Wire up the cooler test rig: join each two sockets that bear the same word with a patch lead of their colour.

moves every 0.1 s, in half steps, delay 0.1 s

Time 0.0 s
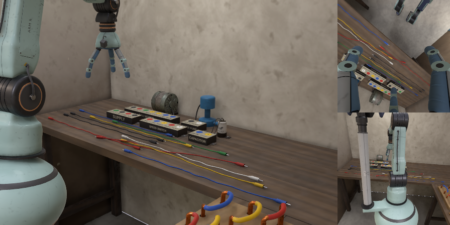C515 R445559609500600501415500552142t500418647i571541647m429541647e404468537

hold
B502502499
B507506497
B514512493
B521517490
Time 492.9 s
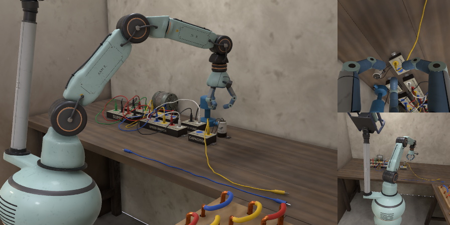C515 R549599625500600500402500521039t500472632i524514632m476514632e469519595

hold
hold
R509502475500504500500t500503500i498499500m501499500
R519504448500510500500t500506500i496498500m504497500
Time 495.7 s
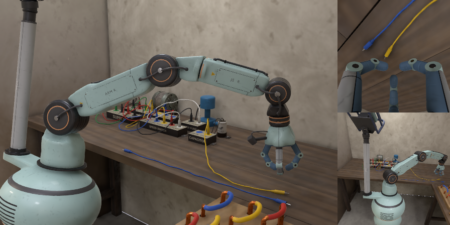C515 R587623526510599496534500594028t500478633i519511633m481511632e498549552

hold
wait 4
R502500500
hold
hold
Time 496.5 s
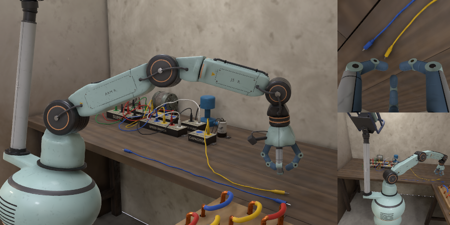C515 R587623526510599497534500594028t500478633i519511633m481511632e498549552

hold
R491526495
R482552487
R480564485
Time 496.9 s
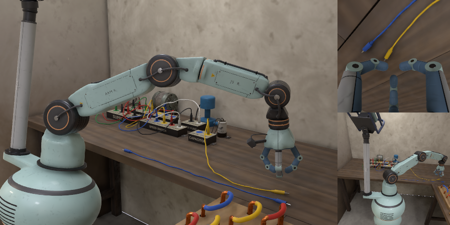C515 R586627526510599497534500594028t500478633i519511633m481511632e498549552

R486560488
R491548493
R496534497
R500516500
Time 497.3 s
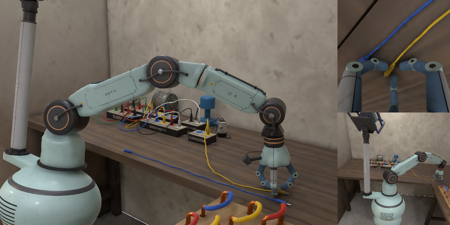C515 R583639523510599497534500594028t500478633i519511633m481511632e498549551

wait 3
Ri501501502
hold
hold
Rt500505500i497498501m504498500
hold
Rt500505500i497498501m504498500
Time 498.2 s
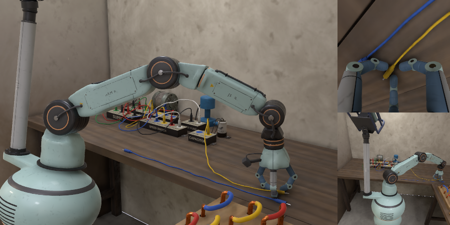C515 R583640524510599497534500594026t500479633i518510632m482511632e498550551

Rt500504500i497498501m504498500
Rt500504500i497498501m504497500
Rt500499500i497498501m500499500
Rt500501499i499499500m502498499
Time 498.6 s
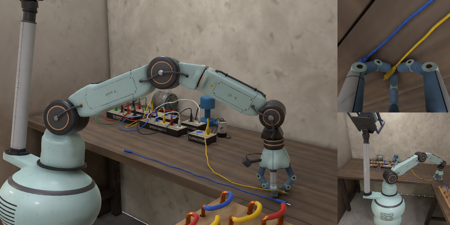C515 R583640523510599497534500594016t500485633i514508632m486508633e498550551

Rt500505497i494497496m507495495
Rt500509495i490495493m512493492
Rt500510494i489494492m512493491
Ri492494494
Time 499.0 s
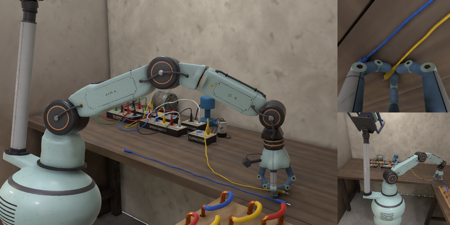C515 R583640523510599497534500594010t500486632i510507630m490508631e498550551

Rm508492493
hold
hold
hold
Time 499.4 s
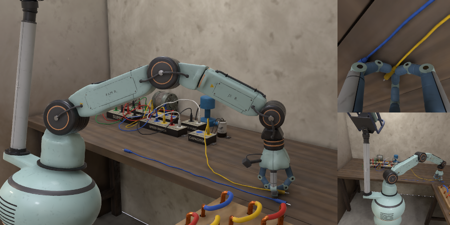C515 R583640523510599496534500594007t500486631i507507629m493508630e498550551

hold
R500498500
R500492500
R500486500
R500482500
